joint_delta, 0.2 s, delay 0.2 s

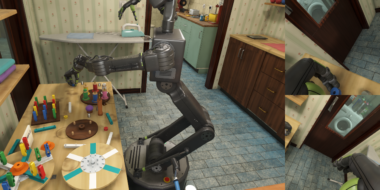R joints 46 111 3 115 114 -92 24, 287 -401 1206, 0 0 -100, 100 0 0, 96, tips 15 -12 123, 21 106 124, 4 106 125, -13 107 122, -28 104 102. L joints 76 -4 -94 50 53 -51 49, 622 -95 797, 0 0 -100, -95 31 0, 14, tips 15 -32 124, 24 -60 125, 7 -62 125, -10 -40 62, -21 -40 56. Torso joints 372. Base. Camera 99 1139 1437, 3 -87 -49, -100 -6 5

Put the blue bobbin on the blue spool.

R499501502500501500500500 L559548512605525436526486t500492498i499503499m499503499r500500497l500500497 B500500500
